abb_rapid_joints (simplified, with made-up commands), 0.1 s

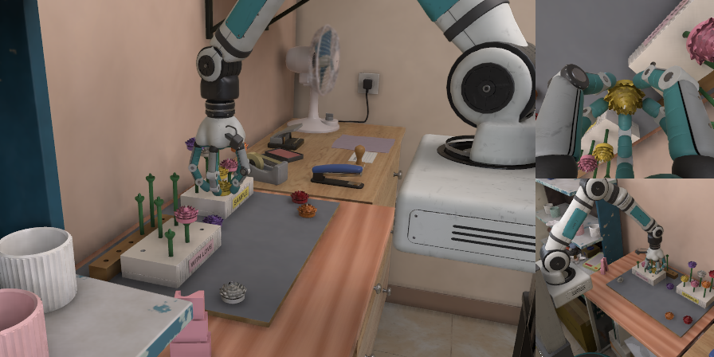R joints 15 34 106 0 40 -4, 563 -139 147, 0 0 -100, 98 -19 0, 44, tips 0 -30 146, 28 -9 146, 18 24 146, -17 24 146, -28 -9 146. Torso joints 843. Base. Camera 102 824 521, 33 -89 -32, -94 -35 1
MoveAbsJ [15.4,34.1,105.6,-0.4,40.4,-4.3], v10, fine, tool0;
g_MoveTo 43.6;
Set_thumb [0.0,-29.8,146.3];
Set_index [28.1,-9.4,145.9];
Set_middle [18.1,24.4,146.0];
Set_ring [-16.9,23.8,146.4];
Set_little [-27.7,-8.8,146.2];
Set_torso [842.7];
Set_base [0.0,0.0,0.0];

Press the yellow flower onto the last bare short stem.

MoveAbsJ [10.0,31.8,106.0,0.1,42.3,2.5], v400, fine, tool0;
g_MoveTo 28.8;
Set_thumb [0.0,-20.7,142.7];
Set_index [16.2,-4.8,140.9];
Set_middle [10.8,14.5,141.4];
Set_ring [-8.7,12.2,140.7];
Set_little [-15.5,-5.1,141.0];
